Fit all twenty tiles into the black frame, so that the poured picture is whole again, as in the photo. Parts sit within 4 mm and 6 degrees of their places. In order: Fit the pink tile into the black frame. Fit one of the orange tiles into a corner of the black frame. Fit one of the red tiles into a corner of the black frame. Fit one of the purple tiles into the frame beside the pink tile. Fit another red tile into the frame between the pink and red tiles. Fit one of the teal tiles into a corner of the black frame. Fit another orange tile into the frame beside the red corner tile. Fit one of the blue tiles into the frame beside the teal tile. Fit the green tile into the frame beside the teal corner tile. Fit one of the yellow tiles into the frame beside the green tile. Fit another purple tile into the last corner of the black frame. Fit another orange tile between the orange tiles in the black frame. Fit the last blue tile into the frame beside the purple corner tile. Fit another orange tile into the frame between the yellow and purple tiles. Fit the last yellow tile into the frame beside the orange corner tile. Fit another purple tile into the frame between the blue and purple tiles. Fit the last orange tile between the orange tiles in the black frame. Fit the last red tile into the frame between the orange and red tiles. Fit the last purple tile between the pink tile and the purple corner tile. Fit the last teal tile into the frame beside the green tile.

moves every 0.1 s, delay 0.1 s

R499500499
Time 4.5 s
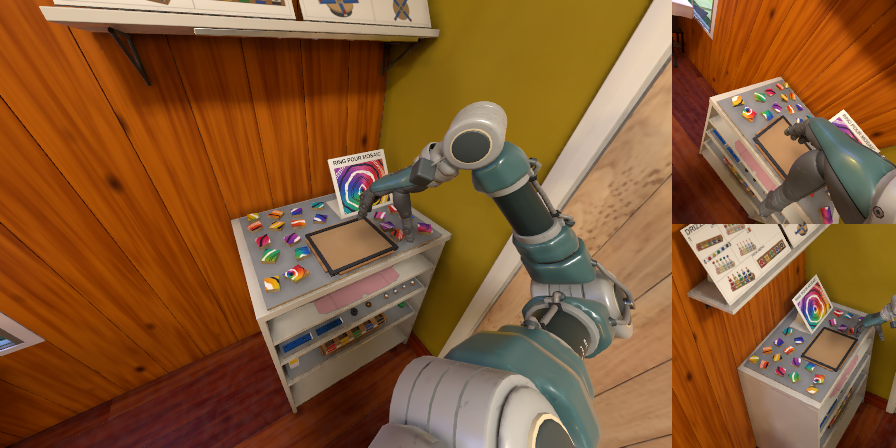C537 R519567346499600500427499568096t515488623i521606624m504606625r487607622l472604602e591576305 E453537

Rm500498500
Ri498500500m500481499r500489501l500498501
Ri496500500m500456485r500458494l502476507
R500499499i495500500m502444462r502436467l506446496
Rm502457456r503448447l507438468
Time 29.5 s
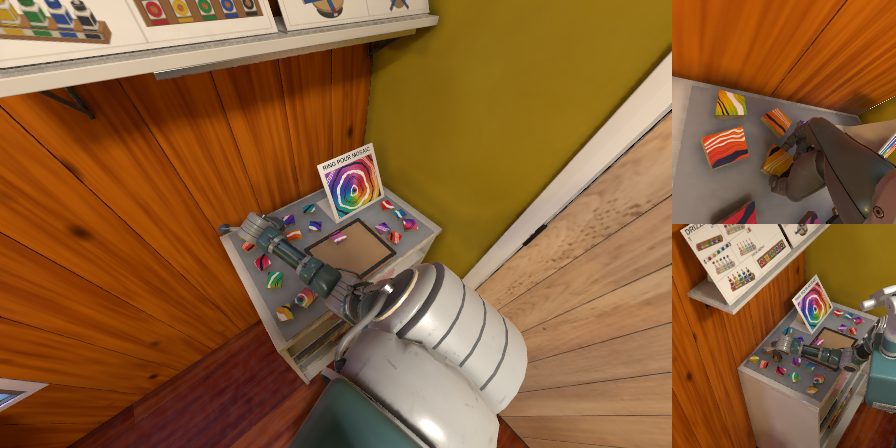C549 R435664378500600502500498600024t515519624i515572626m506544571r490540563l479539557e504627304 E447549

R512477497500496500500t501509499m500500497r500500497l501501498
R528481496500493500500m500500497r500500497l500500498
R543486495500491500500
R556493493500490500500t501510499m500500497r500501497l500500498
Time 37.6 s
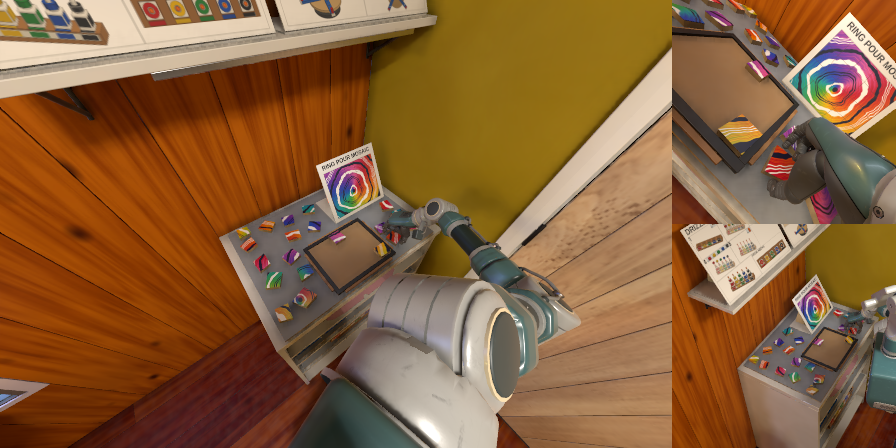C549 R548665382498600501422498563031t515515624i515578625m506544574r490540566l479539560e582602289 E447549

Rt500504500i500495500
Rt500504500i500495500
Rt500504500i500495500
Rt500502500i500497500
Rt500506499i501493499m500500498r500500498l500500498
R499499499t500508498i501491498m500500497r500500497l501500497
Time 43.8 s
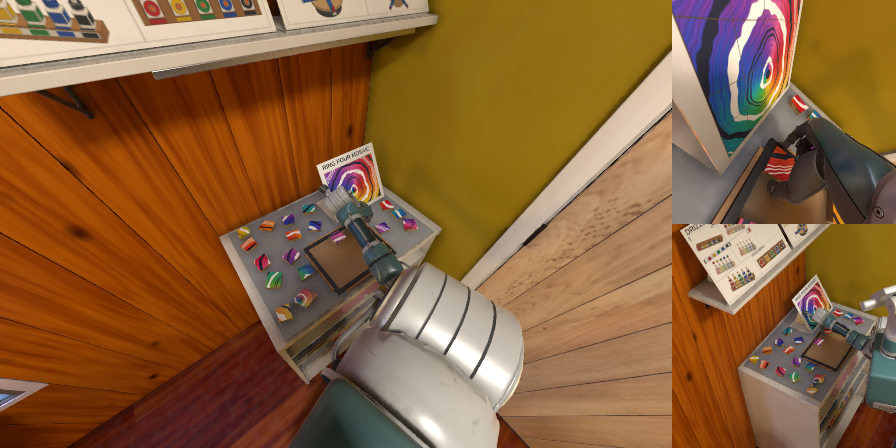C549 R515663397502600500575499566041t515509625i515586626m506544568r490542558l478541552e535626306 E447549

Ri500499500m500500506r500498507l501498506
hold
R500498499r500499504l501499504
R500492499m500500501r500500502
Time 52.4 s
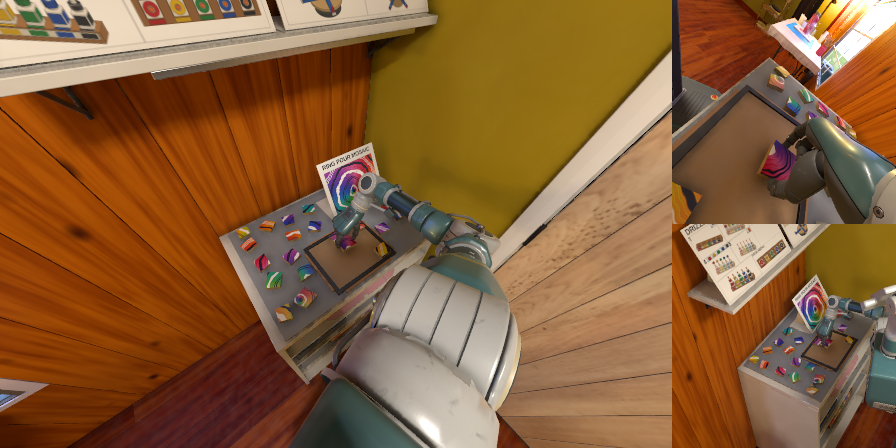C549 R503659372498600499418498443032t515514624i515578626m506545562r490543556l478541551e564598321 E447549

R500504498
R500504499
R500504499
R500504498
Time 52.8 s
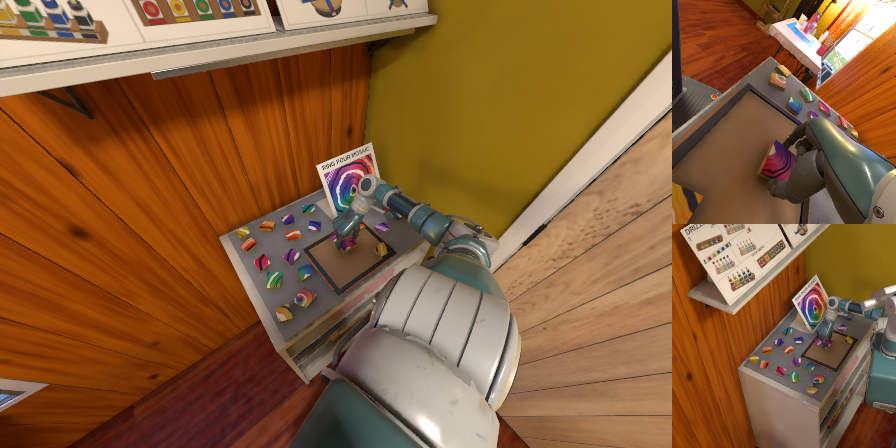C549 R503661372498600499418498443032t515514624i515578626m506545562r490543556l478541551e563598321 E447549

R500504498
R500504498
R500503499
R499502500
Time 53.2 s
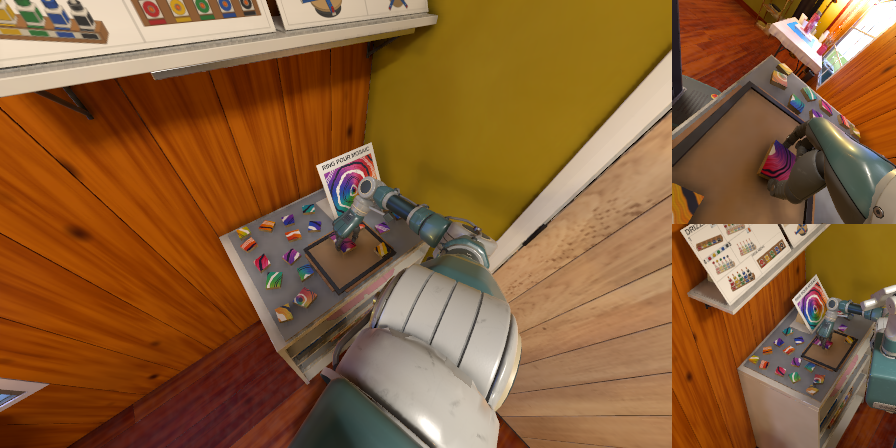C549 R503663372499600499418498443032t515514624i515578626m506545562r490543556l478541551e563599321 E447549

R499501501
R499500500
hold
hold
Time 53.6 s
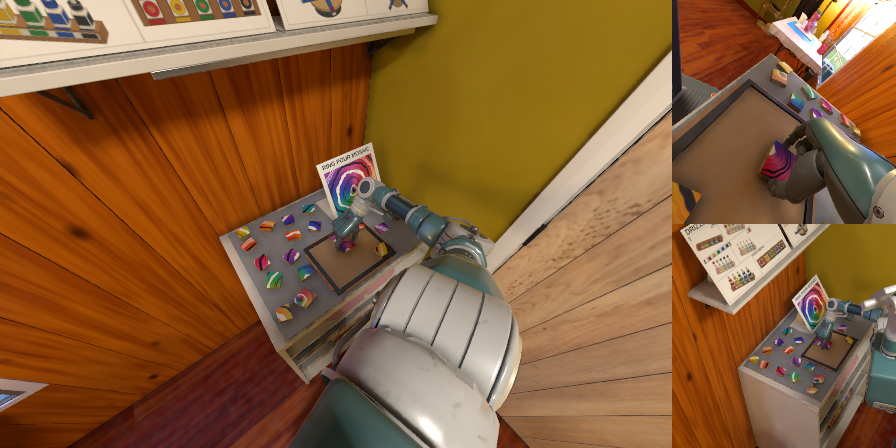C549 R503664372499600499418498443033t515514624i515578626m506545562r490543556l478541551e562599321 E447549

Rt501507499i501493499
Rt500502500i500498500
Rt500499500i500501500
Rt500499500i500501500
Rt500498500i500502500
Rt500498500i500502500
Rt500497500i500503500
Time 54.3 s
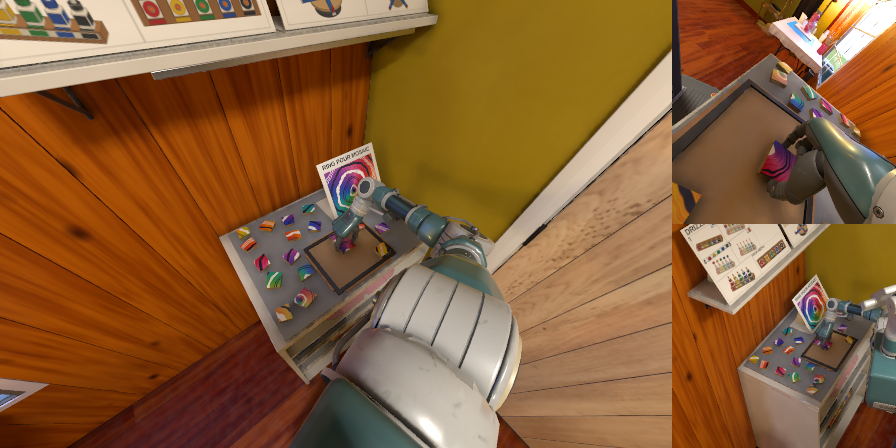C549 R503664372499600499418498443037t515512624i515581626m506545562r490543556l478541551e562599321 E447549

Rt500498500i500503500m500499503r500498502l500499502
Rt500499500m500498507r500499504l501497503
Rm500499509r500498507l501498505
R500498499m500499507l500499503
R500492499m500500505r500500504l500500502
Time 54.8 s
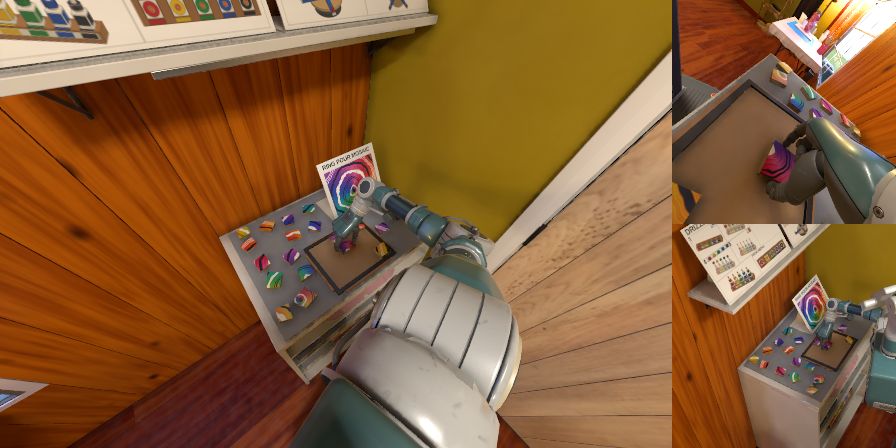C549 R503664372499600499418498443038t515510624i515583626m506543570r490541561l479539555e562599321 E447549

R499485498r500500502l500500502e505492503
R495480497m500501502r500500502e505490504
R487480495r500500502
R472484492500499500500r500500502l501500502
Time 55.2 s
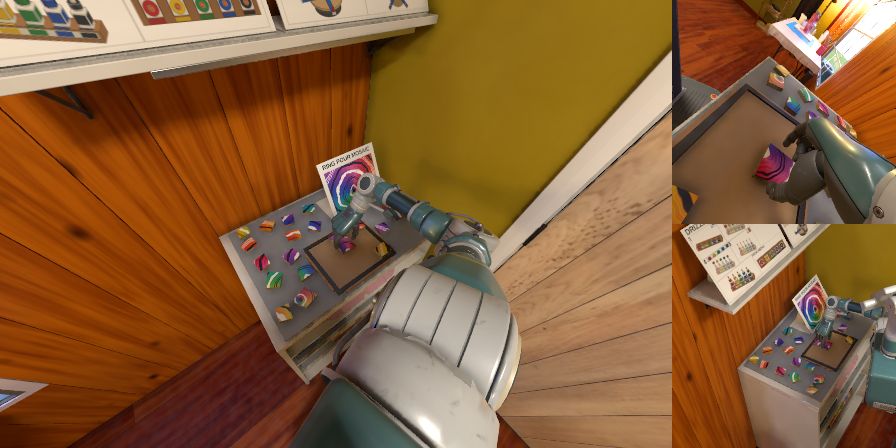C549 R501657372498600500418499443039t515510624i515583626m506543574r490541564l478539557e563596322 E447549

R457490489r500499501
R447495487500498500500
R442498485l500500501
R441499484500499501500
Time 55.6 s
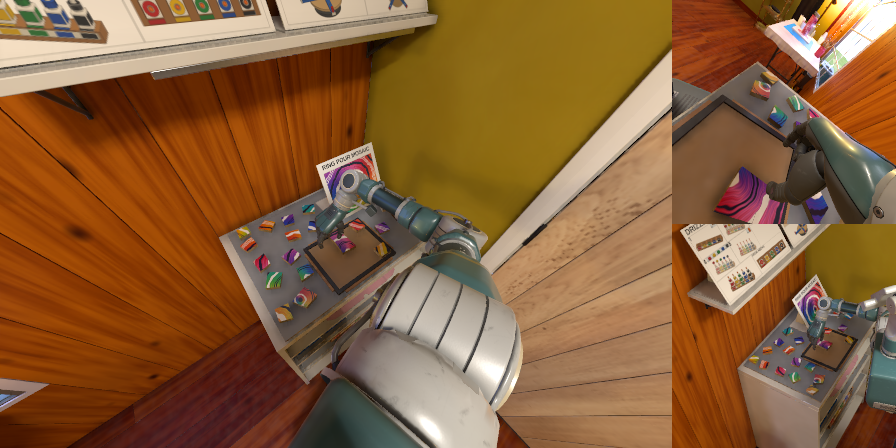C549 R483654368499600499419499441039t515510624i515583626m506544574r490540566l479539559e554600326 E447549

R441499484500499501500
R441499485
R441499485500498500500
R441500485
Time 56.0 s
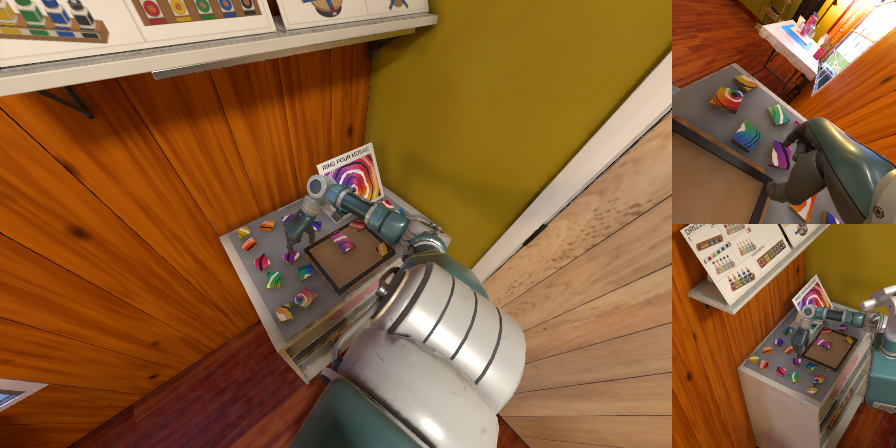C549 R459654362499600499420498440039t515510624i515583626m506544574r490540566l479539560e537607329 E447549

R443501485501499501500
R449504486501499501500
R458507488
R473511492500499500500
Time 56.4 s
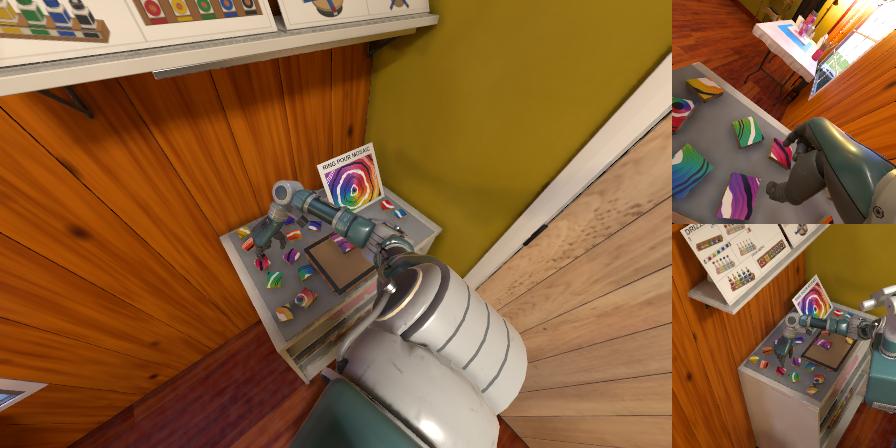C549 R437656356499600499421498438039t515510624i515583626m506544574r490540566l479539560e519610329 E447549

R486512495
R495508497
R498502498501500501500
hold
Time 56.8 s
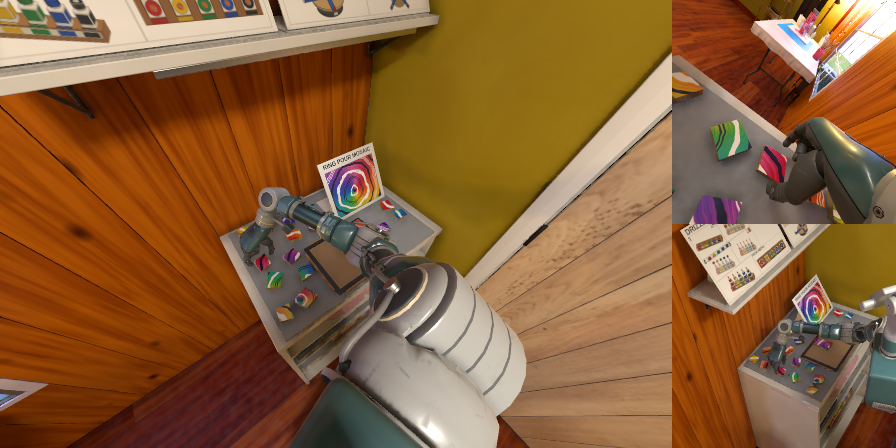C549 R431660355499600499422499438039t515510624i515583626m506544574r490540566l479539560e515611328 E447549

hold
R500506498t500503500i500498500
R500512498
R501513497500499500500t501507500i501494500m500500498r500501498l500501498
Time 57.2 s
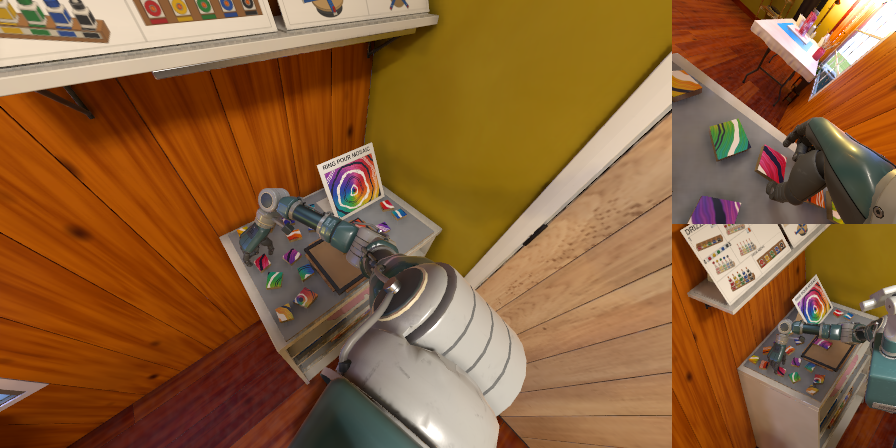C549 R431662355499600499422498438037t515511624i515583626m506544574r490540566l479539560e515612327 E447549

R501508498t501500500i500499500m500500501r500500501l500501500
R501504499t500505500i500495500m500500499r500500499l500500499
R500501499t500498500i500501500m500500501r500500501l500500501
hold
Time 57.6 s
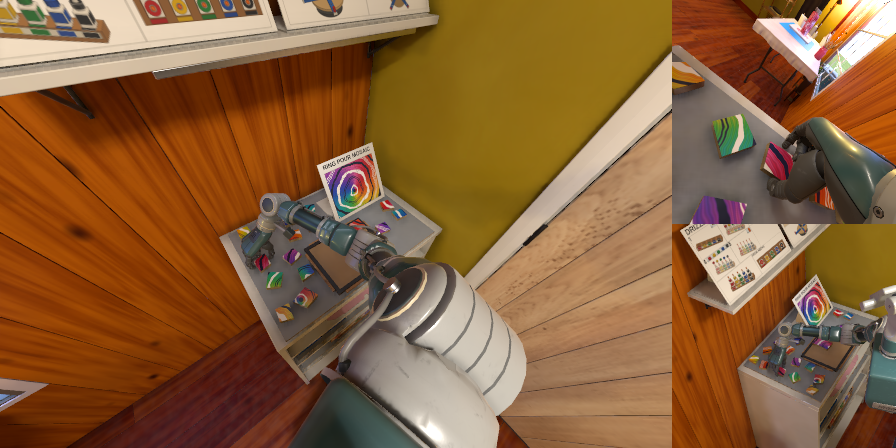C549 R431665355499600499422498437031t515515624i515579626m506544574r490540565l478539559e514612327 E447549

hold
Rt500503500i500496500
Rt500505500i500495500
Ri500495500
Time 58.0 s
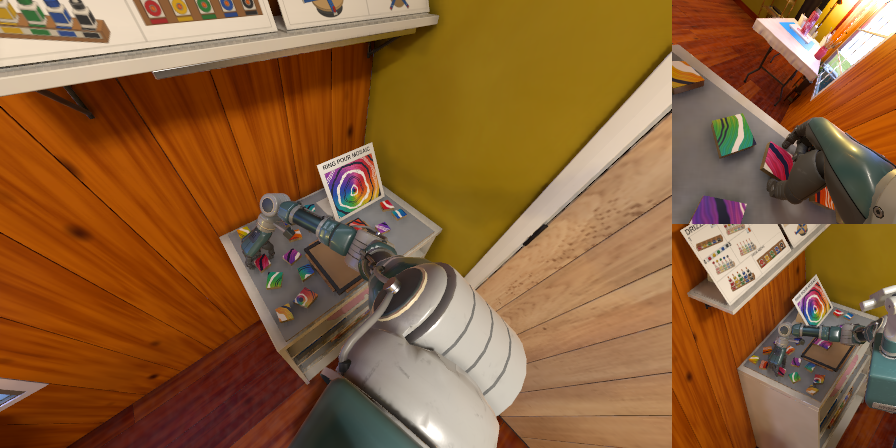C549 R431665355499600499422498437032t515515624i515578626m506544574r490540566l478540559e514612327 E447549

Rt500505500i500494500
Ri500494500
Rt500501500i500497500
Rt500505499i501494499m500500499r500500499l501500499
Rt500509499i501491498m500500497r500500497l501500497
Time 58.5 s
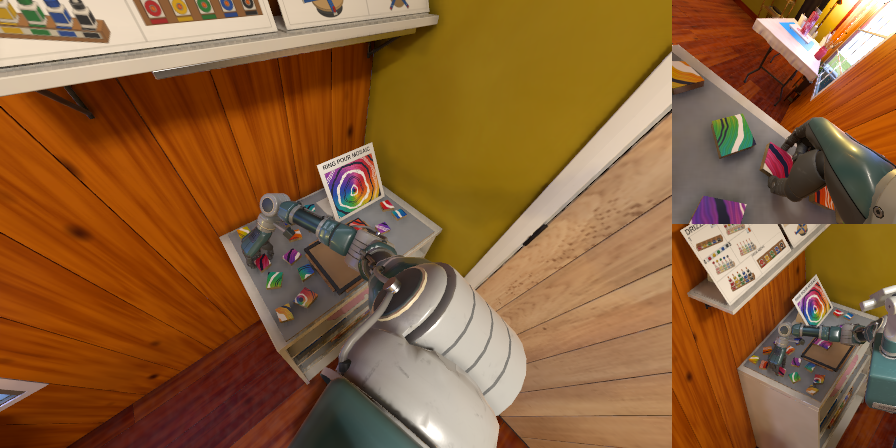C549 R431665355499600499422498437027t515517625i515574626m506544574r490540566l478540559e514612327 E447549

hold
R501493499t500511498i500491498m500500497r500500497
R502485499500502500500m500500497r500500497l500500498
R506478501500508500500m500500497l500500498
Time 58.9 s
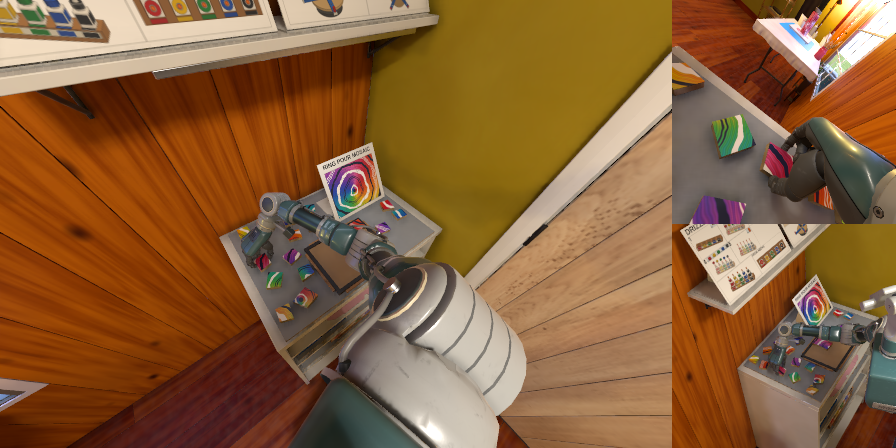C549 R431662355499600499422498438025t515519624i515573625m506544570r490540562l479540556e515612327 E447549

R513477504500515500500m500500497r500500497l500501498
R529482511501523501500t501509499m500500497r500500497l501501498
R544488517502529501500
R555494522502532501500m500500497r500501497l500501498
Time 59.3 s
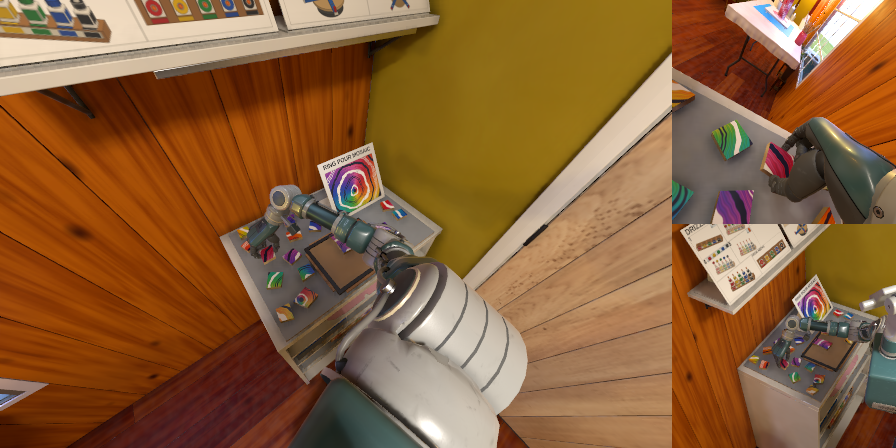C549 R442655360498600501407498464025t515518624i514573625m507544566r490540559l479541554e532611326 E447549

R559497525502533501500
R561499526502533501500
R561500526502533500500t500510499m500501498r499501499l500501498e550492476
R560500525502534500500
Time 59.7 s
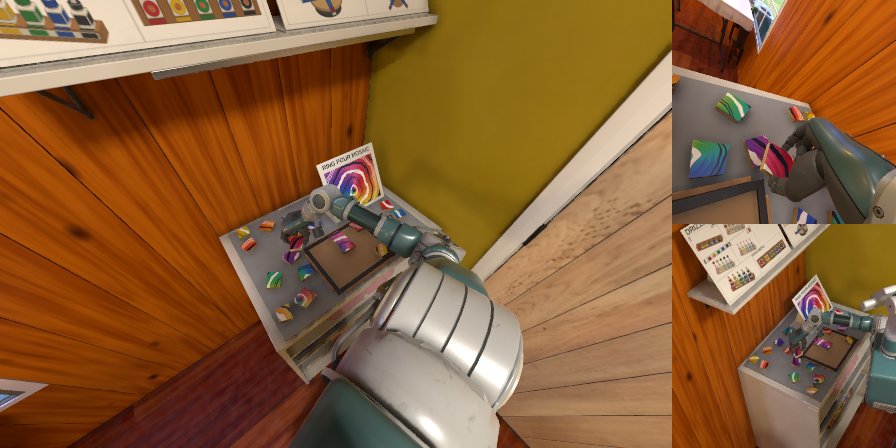C549 R466654371498600505401497510025t515518624i514573625m507544564r490541557l478542552e556607319 E447549

R560500525502534500500
R561500526502533499500r500502499
R560501526502533498500
R553503523502532498500
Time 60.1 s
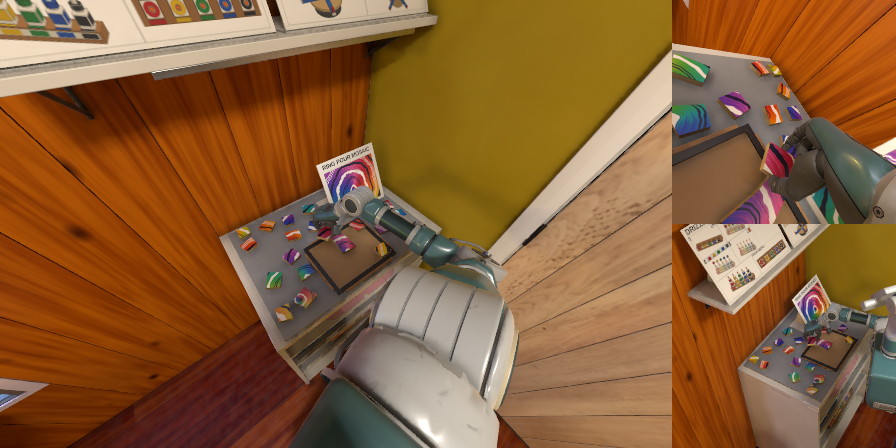C549 R491654383501600508416496555026t515519625i514573625m507545563r490543556l478542550e568607308 E447549

R545505519502529498500e501515477
R531508513501524498500e495516483
R518510507501518499500
R508508503501510499500
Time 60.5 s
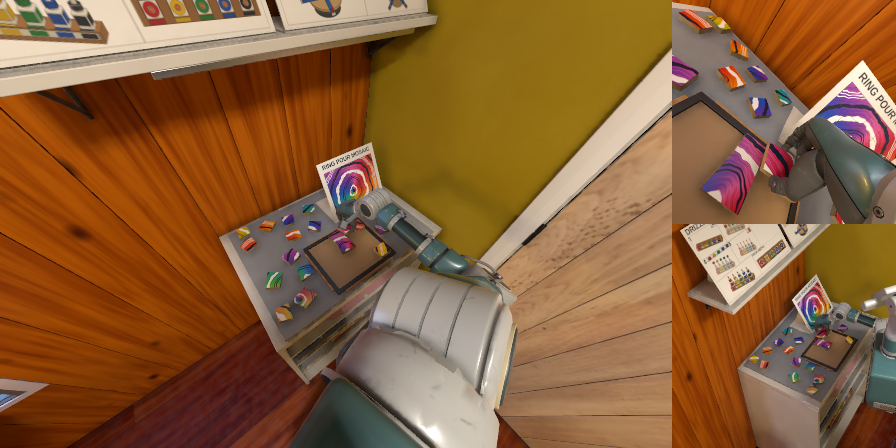C549 R505657389504600508440496580026t515519625i514573625m507545563r490543556l478542550e568612300 E447549

hold
hold
hold
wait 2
R499499498499500499500
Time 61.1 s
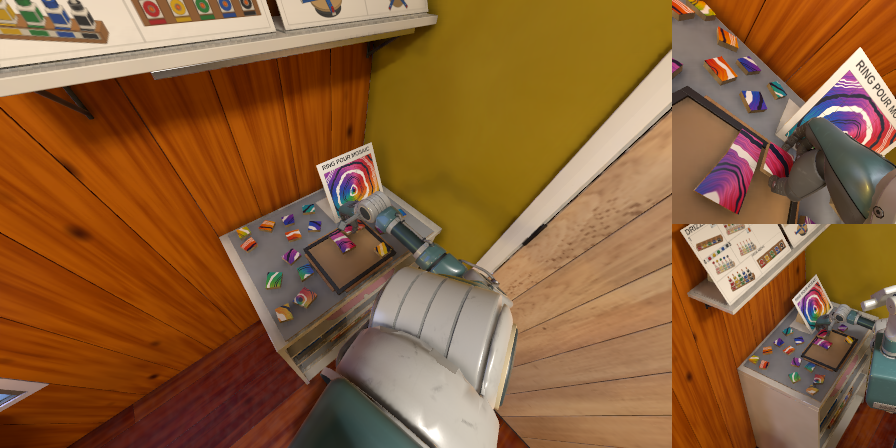C549 R506658389505599509443496582026t515519625i514573625m507545563r490543556l478542550e567613299 E447549

R499499498498499499500
R499500499
R499501499
R499502499
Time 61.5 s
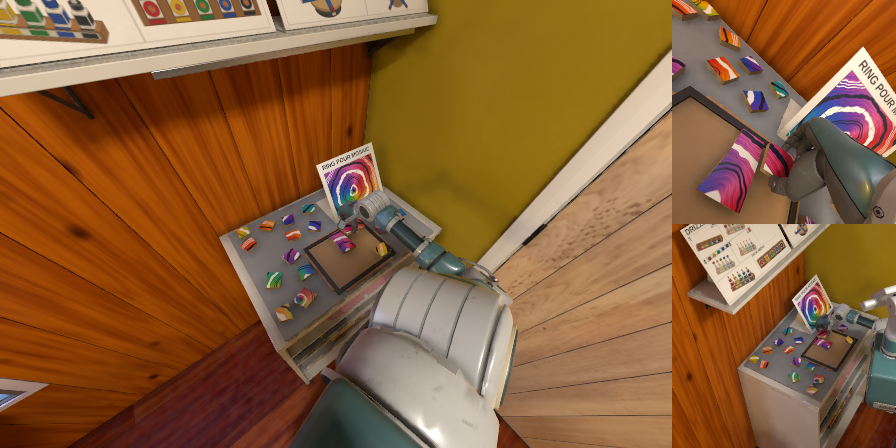C549 R506658389506600507442498581026t515519625i514573625m507545563r490543556l478542550e567613300 E447549

R500503499
R499503498
R498502497
R497500497
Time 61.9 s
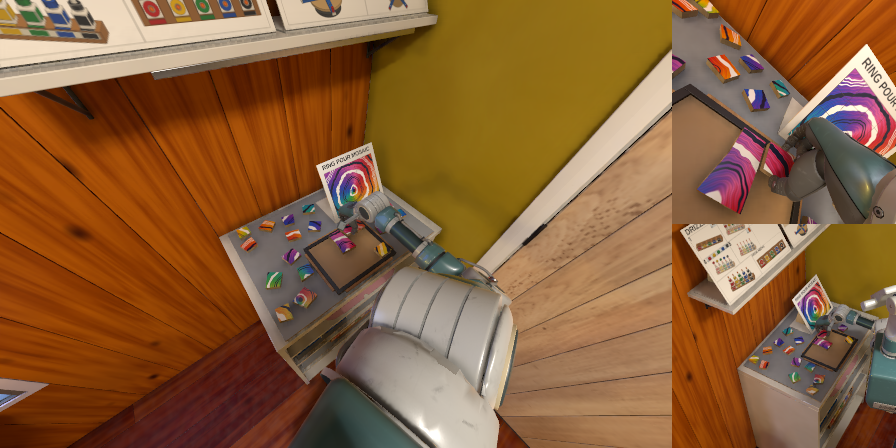C549 R506659389506600507442498581026t515519625i514573625m507545563r490543556l478542550e567613300 E447549

hold
R499500498
R500501498
R500502499499500501500
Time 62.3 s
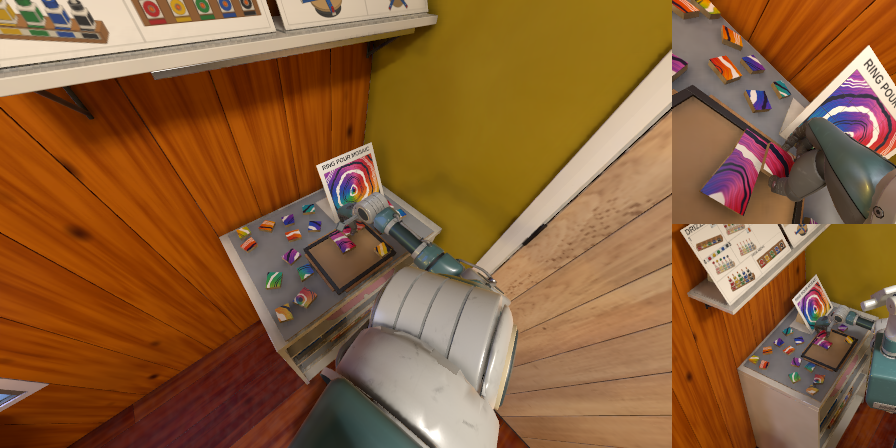C549 R505660388506600507442498581026t515519625i514573625m507545563r490543556l478542550e566613300 E447549

R501502500497500503500
R501502500496500504500
R502502500495500505500
R501502500496500504500
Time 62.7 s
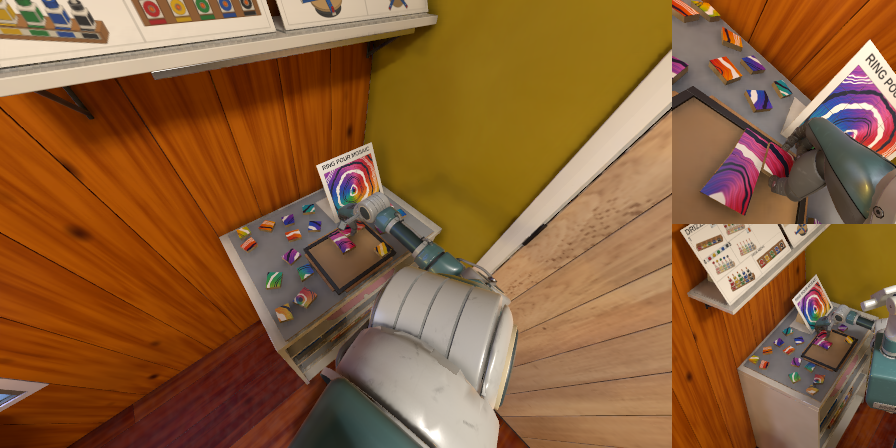C549 R505661389502600502442499581026t515519625i514573625m507545563r490543556l478542550e567613301 E447549

R501502500
R500502499
R500502498
R499502499
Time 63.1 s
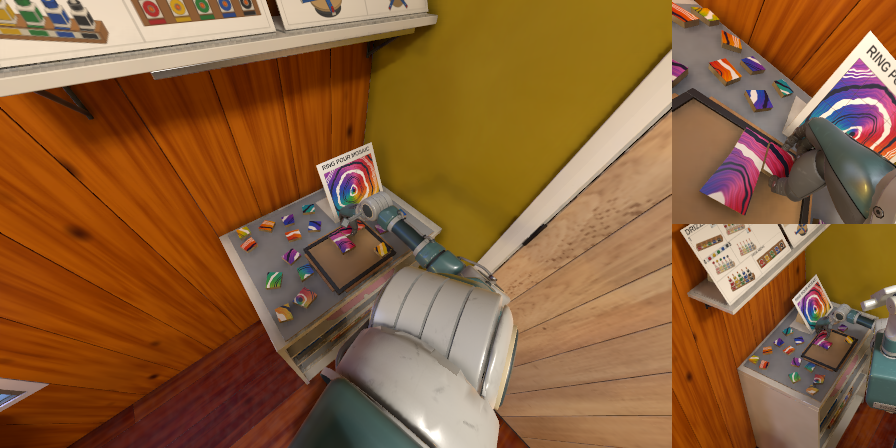C549 R505662389499600500442500581026t515519625i514573625m507545563r490543556l478542550e566613301 E447549

R499502500
hold
hold
hold
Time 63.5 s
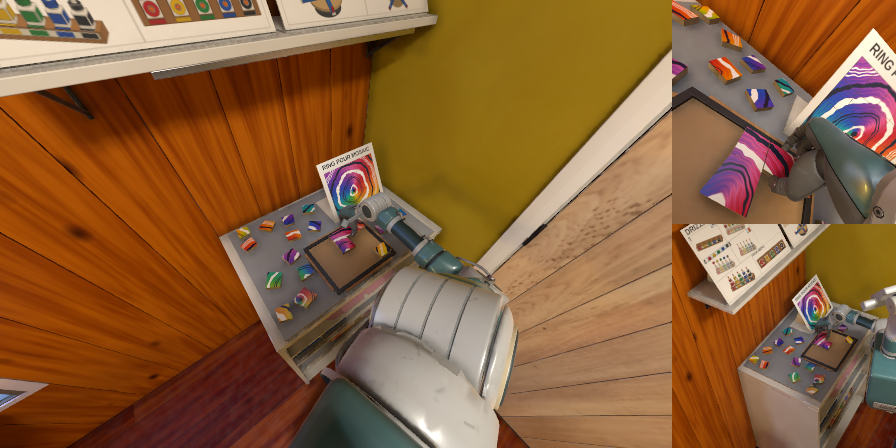C549 R505663389499600500442500581027t515518625i515574625m507545563r490543556l478542550e566613301 E447549

Rt500505499i501495499
Rt500501500i500499500
Rt500499500i500501500
Rt500498500i500502500
Rt500498500i500502500
Rt500497500i500503500
Rt500496500i500505500m500499504r500498504l500498503
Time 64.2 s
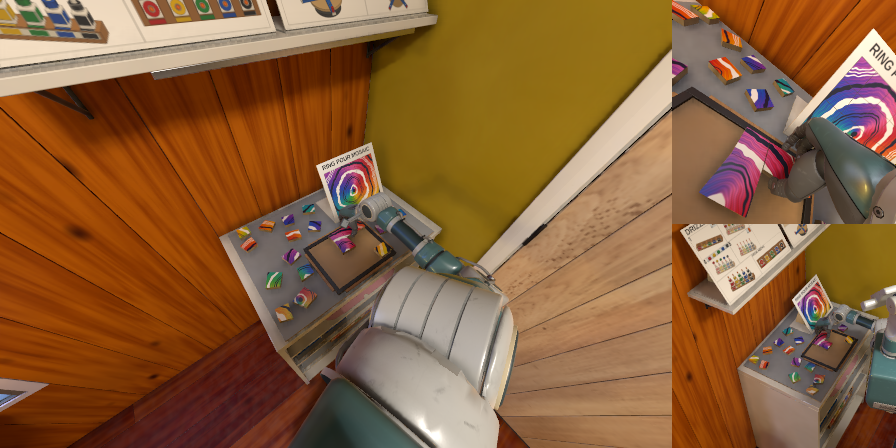C549 R505663389499600500442500581030t515516625i514576625m507545563r490543556l478542550e566613301 E447549

Rt500497500m500499506l500499503
Rr500498507l501498506
Rm500500506r500500504l500499503
Rm500500506r500500504l501498503
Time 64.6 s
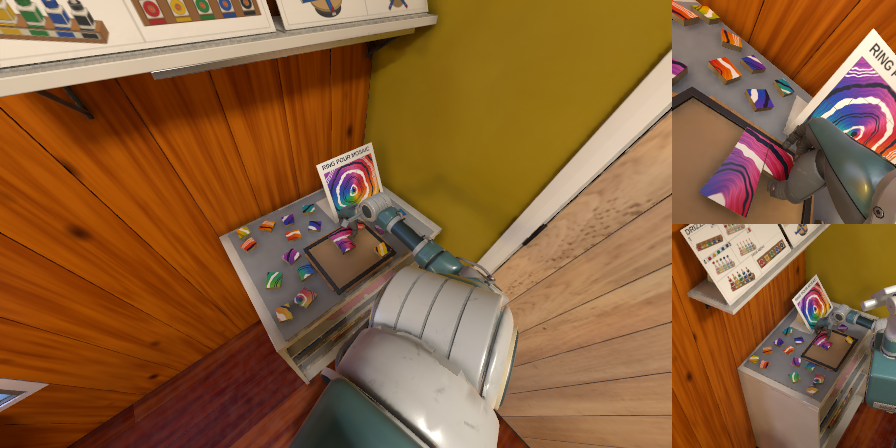C549 R505663389499600500442500581034t515513625i514580625m507544569r490541562l479540556e566613301 E447549

Rr500500502l501499503
R499495499r500500502l501499503
R499489499r500500502
R497484499501501500500
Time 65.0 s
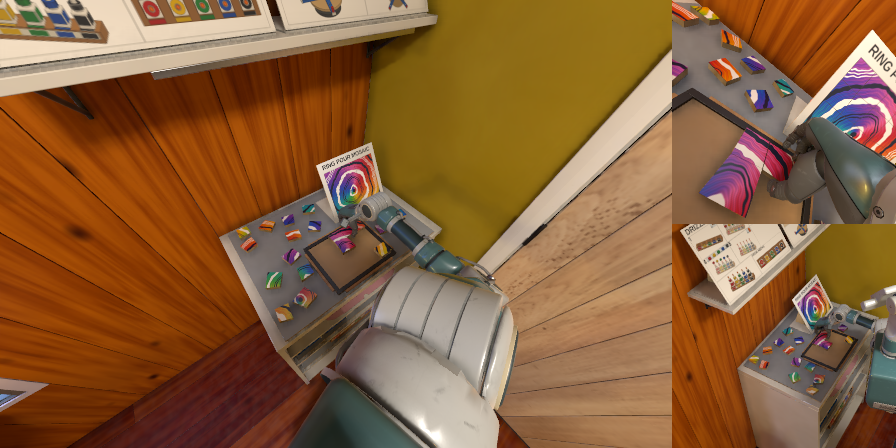C549 R505661389499600500442500581035t515513625i514580625m506544574r490541565l479539559e566612301 E447549

R491481499501503499500r500499501l500500501
R478483500501506498500r500499501
R462488501502508497500
R449494502502510497500
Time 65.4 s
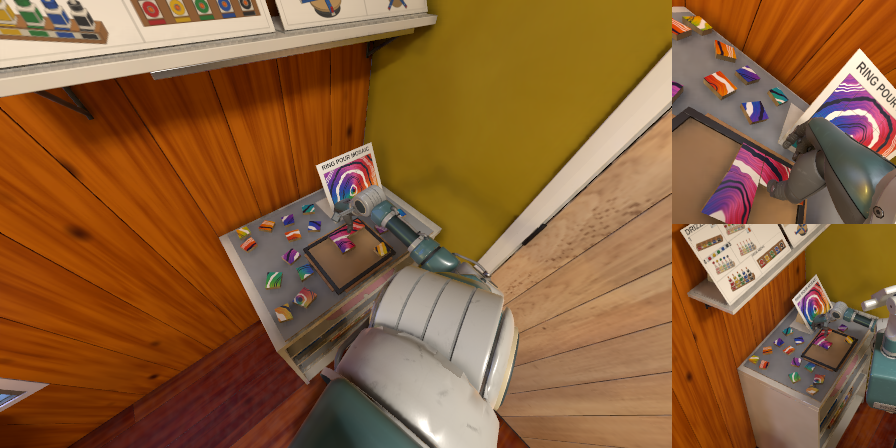C549 R496655390502600501448500585035t515513625i514580625m506544574r490540566l479539560e561614305 E447549

R442497504502510497500
R442499511503510497500
R445499521503510497500
R456499533502511497500
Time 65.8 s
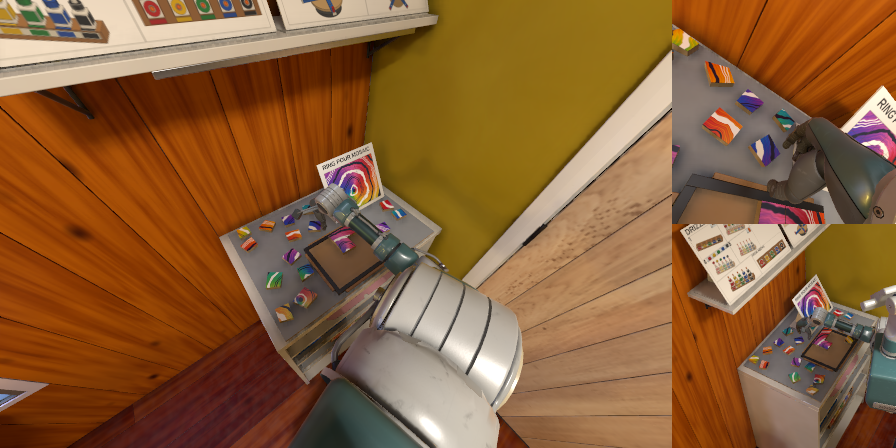C549 R474655395507600504461499592035t515513625i514580625m506544574r490540566l479539560e540619314 E447549

R471499546502511496500
R485501550502510496500
R493505546502509497500
R498509534502508498500
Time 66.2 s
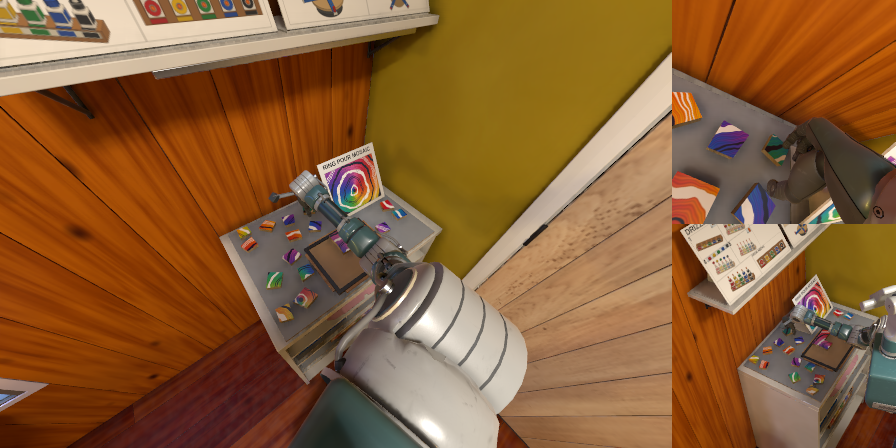C549 R466656414513599504475500597035t515513625i514580625m506544574r490540566l479539560e520614324 E447549

R500512520502506498500
R501511508502504498500
R501506501
R501502499501500500500
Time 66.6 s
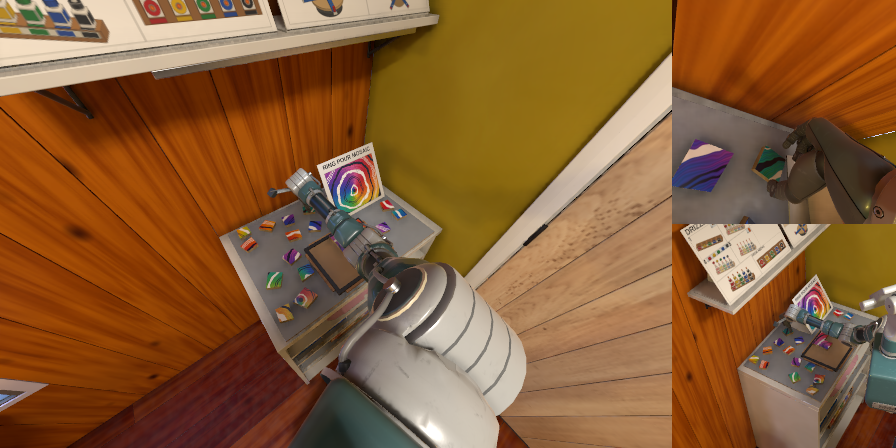C549 R465660420515599504482499598035t515513625i514580625m506544574r490540566l479539560e514612327 E447549

hold
hold
R501506498
R501512498
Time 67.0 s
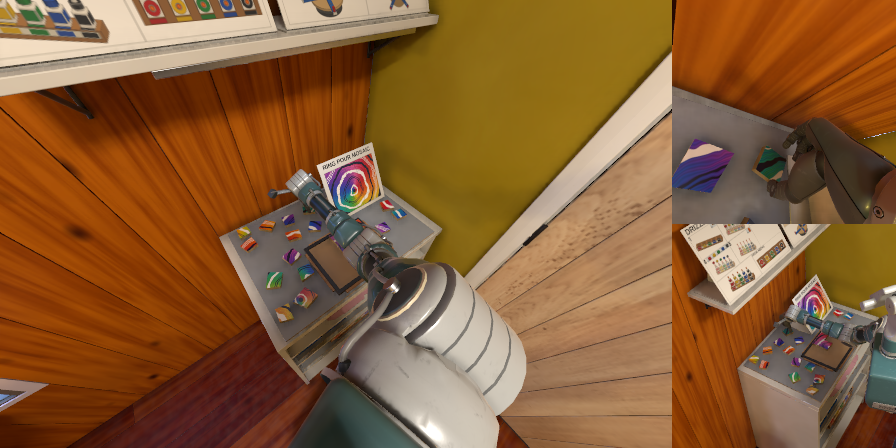C549 R465661420515599505481498598035t515513625i514580625m506544574r490540566l479539560e514612326 E447549

R501513498
R501509499
hold
R500501498
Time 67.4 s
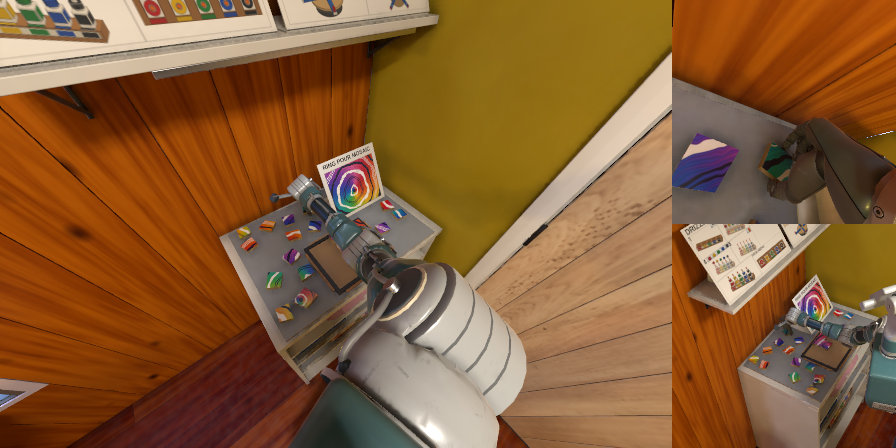C549 R466665420515599505481498598035t515513625i514580625m506544574r490540566l479539560e513613326 E447549

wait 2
Rt500503500i500497500
Rt500505500i500495500
hold
Rt500505500i500495500
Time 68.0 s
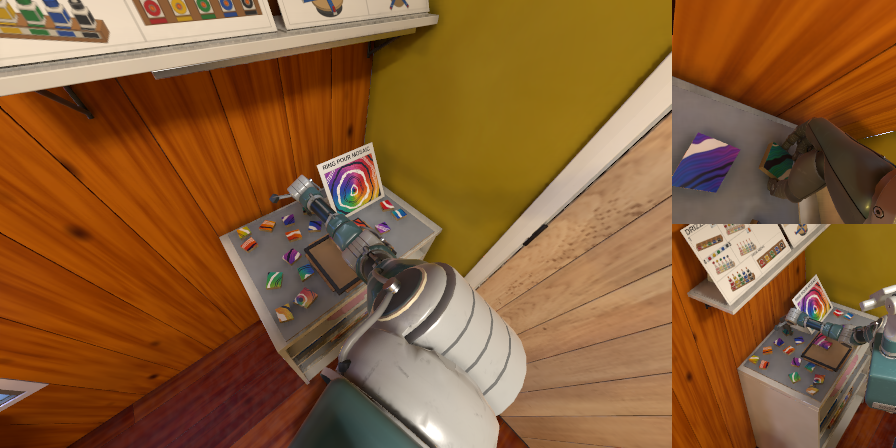C549 R466665420515599505481498598029t515516625i515576625m506544574r490540566l479539560e513613326 E447549

Rt500504500i500495500
Rt500504500i500495500
Rt500503499i501496499
Rt501508499i502492499m500500497r500500497l500501498
R500498498t501508498l501500497
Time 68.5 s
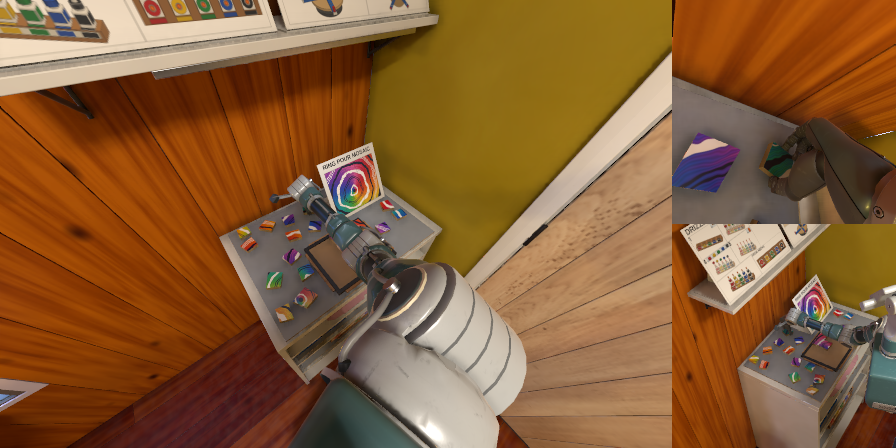C549 R466665420515599505481498598026t515518625i515574625m507544573r490540566l479539559e513613326 E447549

R500492498t501510499i501491499m500500497r500500497
R500485497500499500500m500500497r500500497l501501497
R502480495500493500500m500500497r500500497l501500497
R503479490500486500500m500500497r500500497
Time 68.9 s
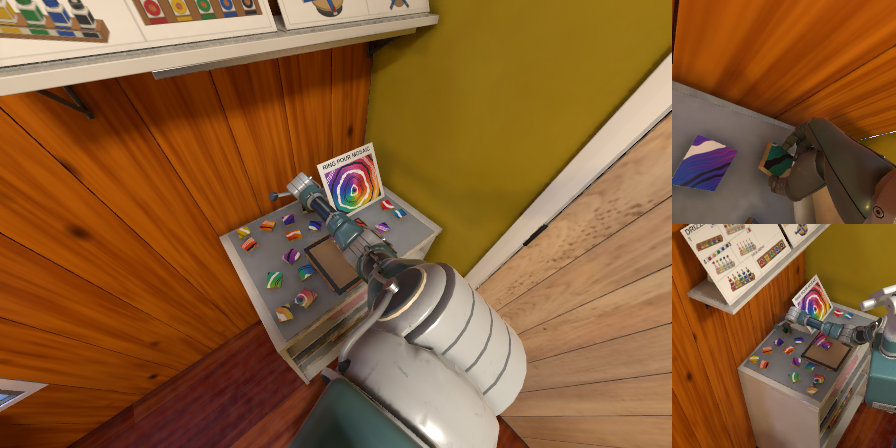C549 R466661419515599505478498597025t515519625i515574626m507544569r490540561l479540555e516613326 E447549

R506480478500479500500m500500497r500500497l500500498
R509484464500473500500
R512491453500470500500m500500497r500501497l500501498
R514496447500468500500
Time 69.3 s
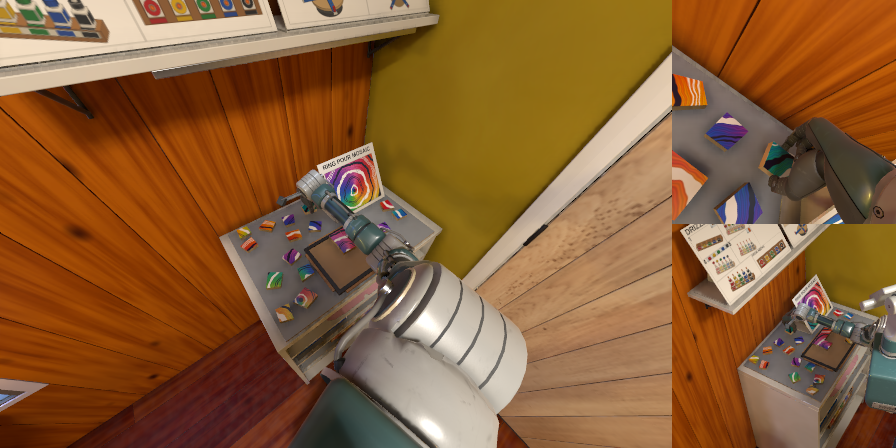C549 R469654407513599511445498584025t515519625i515574626m507544566r491540558l479540553e534615322 E447549

R517500446499468501500m500500497
R519500447499468501500m500501498r499501499l500501499
R521500449499468500500
R522500449499468500500
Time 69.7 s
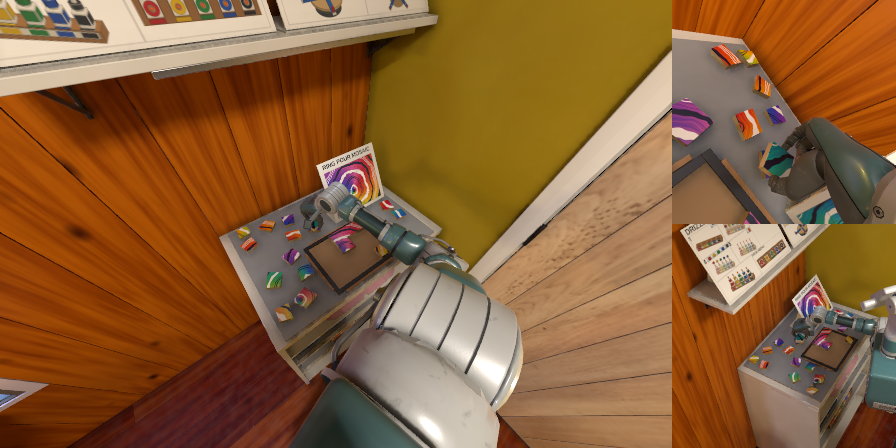C549 R475654386507599516414498551026t515519625i515574626m507545563r490541557l479541552e558609315 E447549

R523500450499468500500r500501499l500501499
R524500450499469500500e539473486
R524499451499469500500e533477484
R525500451499468500500e528481483
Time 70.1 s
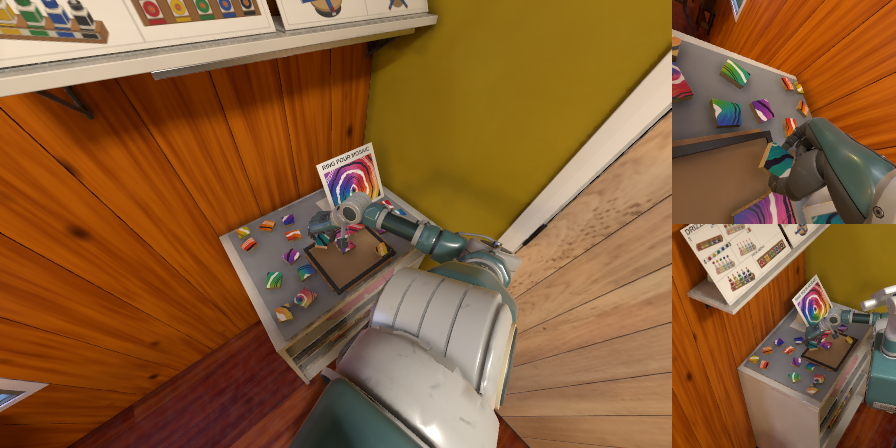C549 R484654366500599517400498509026t515519625i515574626m507545563r490542556l478542551e574598310 E447549

R525500451499468500500
R524502452499468500500
R521504458499470500500
R518507466499473500500
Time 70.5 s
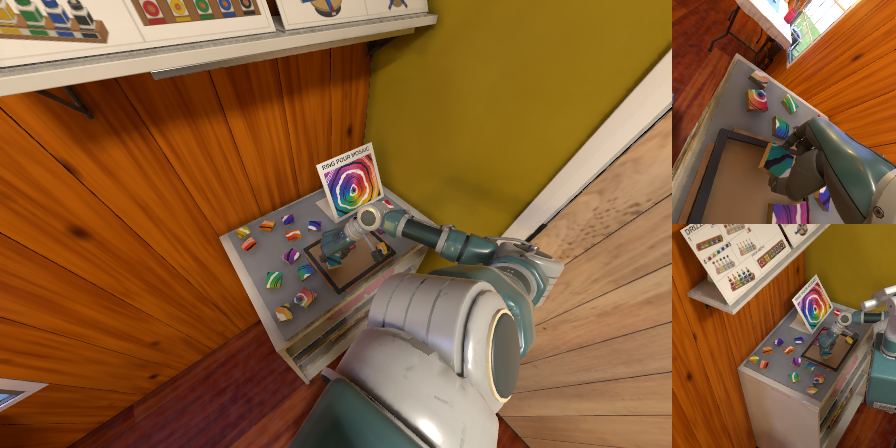C549 R494655347492599515406498465026t515519625i515574626m507545563r490542556l478542551e582593303 E447549

R512509477499478500500
R507511486500483500500
R503507494500491500500
hold
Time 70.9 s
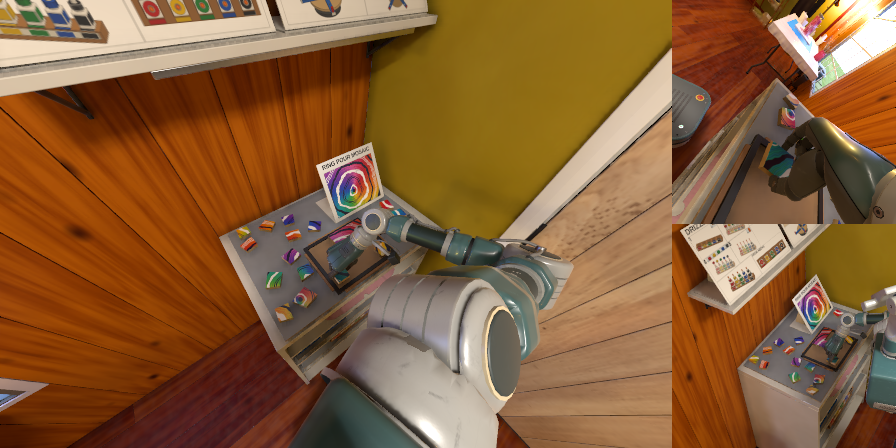C549 R497658340489599513418498443026t515519625i515574626m507545563r490542556l478542551e583592302 E447549

hold
R499500499500500499500
hold
hold
